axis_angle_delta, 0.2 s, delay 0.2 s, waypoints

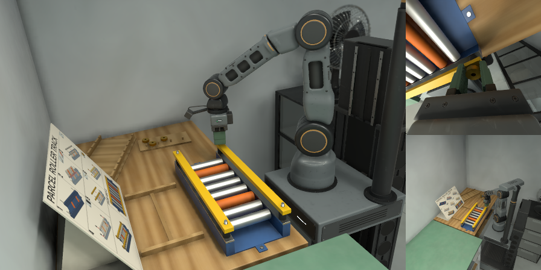R 301 -197 100, 0 0 -100, -32 -95 0, 27. Base. Camera 691 813 616, -28 -86 -42, -94 34 -8

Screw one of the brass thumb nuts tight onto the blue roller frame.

position: 0.0 0.0 -0.2; rotation: 0.00 0.00 -1.00 5.9; gripper: 0.0
base: 0.0 0.0 0.0
